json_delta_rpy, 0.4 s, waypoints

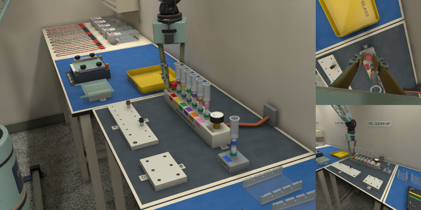R 778 -26 88, 1 0 -100, 88 -48 0, 35. Base. Camera 307 -1204 600, 29 85 -44, 93 -35 -7

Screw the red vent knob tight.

{"arm": {"position": {"x": 0.1, "y": 0.3, "z": 0.0}, "rotation": {"roll": 0.0, "pitch": 0.0, "yaw": 36.9}}, "base": {"forward": 0.0, "left": -0.1, "turn_left": 0.0}}
